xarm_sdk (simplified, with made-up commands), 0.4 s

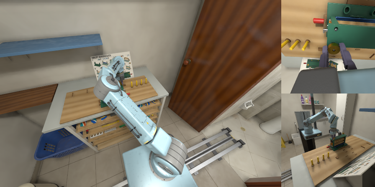R 680 87 1013, 0 0 -100, -29 96 0, 27. Base. Camera 16 156 1544, 65 -25 -72, -35 -94 0
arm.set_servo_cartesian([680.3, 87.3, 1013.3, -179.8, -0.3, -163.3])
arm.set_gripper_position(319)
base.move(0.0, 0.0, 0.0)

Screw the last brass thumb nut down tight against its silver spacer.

arm.set_servo_cartesian([671.4, 88.0, 1015.4, -179.7, 0.0, -202.8])
arm.set_gripper_position(204)
base.move(0.0, 0.1, 0.0)
